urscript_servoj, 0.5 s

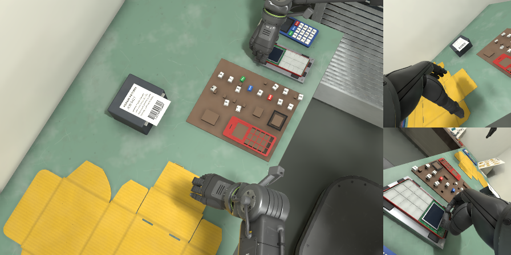R joints 74 44 -89 62 123 -68 -84, 567 -246 824, 0 0 -100, 0 100 0, 0, tips 15 32 91, 16 47 92, 6 36 63, -8 34 56, -18 33 50. L joints 120 55 -114 127 68 -69 78, 484 176 1011, 0 0 -100, -100 0 0, 81, tips 13 10 103, 18 -89 104, 3 -90 105, -11 -90 102, -24 -88 86. Torso joints 680. Camera 378 309 2010, 22 -22 -95, -88 -47 -9
servoj([1.2977, 0.7758, -1.5549, 1.0883, 2.1428, -1.1799, -1.4650]) # right
rq_move(255) # right
set_thumb([0.015, 0.032, 0.091]) # right
set_index([0.016, 0.047, 0.092]) # right
set_middle([0.006, 0.036, 0.063]) # right
set_ring([-0.008, 0.034, 0.056]) # right
set_little([-0.018, 0.033, 0.050]) # right
servoj([2.0981, 0.9515, -1.9979, 2.2179, 1.1801, -1.2066, 1.3553]) # left
rq_move(0) # left
set_thumb([0.013, 0.010, 0.103]) # left
set_index([0.018, -0.089, 0.104]) # left
set_middle([0.003, -0.090, 0.105]) # left
set_ring([-0.011, -0.090, 0.102]) # left
set_little([-0.024, -0.088, 0.086]) # left
set_torso([0.680])

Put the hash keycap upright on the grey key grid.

servoj([1.3127, 0.7869, -1.5486, 1.1069, 2.1385, -1.1931, -1.4460]) # right
set_index([0.016, 0.048, 0.091]) # right
set_ring([-0.008, 0.033, 0.056]) # right
set_little([-0.018, 0.033, 0.051]) # right
